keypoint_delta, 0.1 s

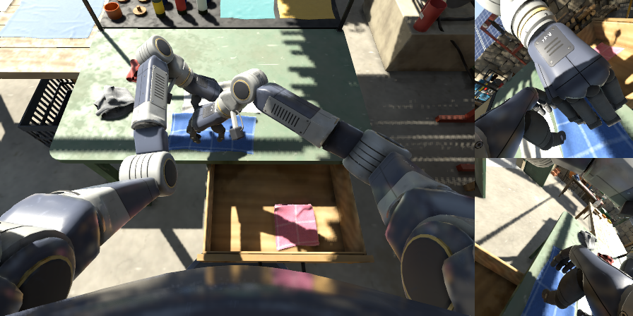R -88 610 359, 0 100 0, -100 0 0, 48, tips 15 15 124, 21 78 126, 4 78 126, -13 79 121, -28 81 109. L -88 610 458, 0 100 0, -100 0 0, 48, tips 15 -15 125, 21 -78 125, 4 -78 125, -13 -79 121, -27 -81 109. Base. Head 0 64. Camera 1480, 0 90 43, 100 0 0

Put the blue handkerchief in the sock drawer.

R497500500497500500506500500t500500500m500500500r500500500l500500500 L497500500501501500501500500t500500500i500500501r500500500l500500500 E500500
